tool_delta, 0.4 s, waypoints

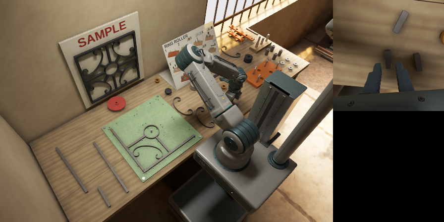R 375 1080 898, 0 100 0, 64 0 77, 24. Base. Camera 1134, 0 79 61, 100 0 0

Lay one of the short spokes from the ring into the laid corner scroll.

R499499536500500500500 B500500500
